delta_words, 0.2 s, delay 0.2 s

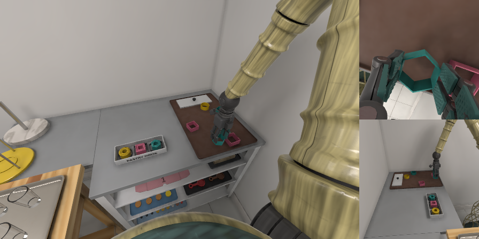R 214 563 510, 0 100 -2, 91 1 42, 57. Base. Head -24 41. Camera 1479, 0 66 75, 100 0 0

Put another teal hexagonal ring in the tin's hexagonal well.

R left 84 up 23 near 4 cw 1 close 4 B500500500
